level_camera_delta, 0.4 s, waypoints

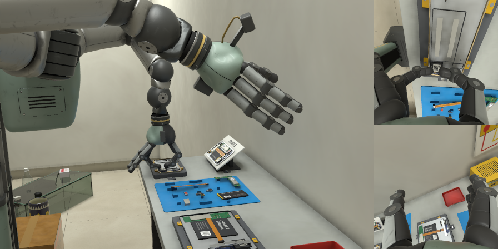R 150 110 767, 85 50 15, -2 33 -95, 126, tips 0 -75 145, 23 74 147, 0 74 147, -23 74 147. L -94 425 1395, 0 100 -1, 98 0 18, 9, tips 0 14 129, 23 -103 129, 0 -12 130, -23 -103 129. Base. Camera 1298, -1 20 98, 100 4 0

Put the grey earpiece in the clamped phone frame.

R499500500500500500500 L509477483501500483513t500507500i500500500m500493500r500500500 B500500500
